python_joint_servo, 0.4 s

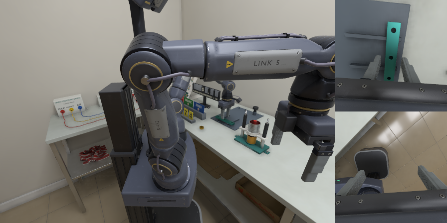R joints 18 -2 17 92 -20 89 0, 364 -316 314, 0 0 -100, 0 -100 0, 110. L joints 23 25 1 104 -26 47 -60, 418 379 56, 0 0 -100, -82 -57 0, 42. Torso joints 523. Base. Camera 110 -622 588, -8 90 -43, 100 6 -6
right.servo_j([0.309, -0.028, 0.300, 1.608, -0.340, 1.558, -0.004])
right.gripper.move(0.110)
left.servo_j([0.406, 0.430, 0.017, 1.810, -0.460, 0.814, -1.046])
left.gripper.move(0.042)
torso.move(0.523)
base.move(0.000, 0.000, 0.000)

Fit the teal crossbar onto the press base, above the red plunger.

left.servo_j([0.415, 0.485, 0.001, 1.821, -0.481, 0.745, -1.031])
